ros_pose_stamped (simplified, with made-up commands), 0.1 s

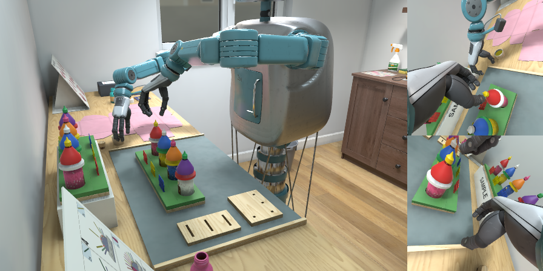R 589 -116 86, 1 0 -100, 50 86 1, 60, tips 15 9 124, 21 84 126, 4 84 125. L 490 -11 189, 1 4 -100, -87 50 1, 25, tips 15 -27 124, 21 -67 126, 4 -67 125. Base. Camera 753 1012 520, -37 -85 -37, -92 40 -1
right_pose: {position: {x: 0.5887, y: -0.1157, z: 0.0856}, orientation: {x: 0.260, y: 0.965, z: 0.002, w: 0.003}}
right_gripper: {position: 0.0600}
right_thumb: {thumb_x: 0.0150, thumb_y: 0.0091, thumb_z: 0.1244}
right_index: {index_x: 0.0211, index_y: 0.0840, index_z: 0.1255}
right_middle: {middle_x: 0.0042, middle_y: 0.0842, middle_z: 0.1252}
left_pose: {position: {x: 0.4903, y: -0.0109, z: 0.1887}, orientation: {x: -0.499, y: 0.866, z: 0.012, w: 0.015}}
left_gripper: {position: 0.0249}
left_thumb: {thumb_x: 0.0147, thumb_y: -0.0272, thumb_z: 0.1241}
left_index: {index_x: 0.0210, index_y: -0.0672, index_z: 0.1255}
left_middle: {middle_x: 0.0042, middle_y: -0.0669, middle_z: 0.1249}
base: {forward: 0.0000, left: 0.0000, turn_left: 0.000}

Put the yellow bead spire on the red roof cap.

right_pose: {position: {x: 0.5886, y: -0.1158, z: 0.0856}, orientation: {x: 0.261, y: 0.965, z: 0.002, w: 0.003}}
right_gripper: {position: 0.0601}
right_thumb: {thumb_x: 0.0151, thumb_y: 0.0092, thumb_z: 0.1245}
right_index: {index_x: 0.0210, index_y: 0.0842, index_z: 0.1255}
right_middle: {middle_x: 0.0042, middle_y: 0.0844, middle_z: 0.1252}
left_pose: {position: {x: 0.4903, y: -0.0109, z: 0.2227}, orientation: {x: -0.499, y: 0.866, z: 0.013, w: 0.015}}
left_gripper: {position: 0.0254}
left_thumb: {thumb_x: 0.0148, thumb_y: -0.0270, thumb_z: 0.1241}
left_index: {index_x: 0.0207, index_y: -0.0670, index_z: 0.1256}
left_middle: {middle_x: 0.0042, middle_y: -0.0673, middle_z: 0.1250}
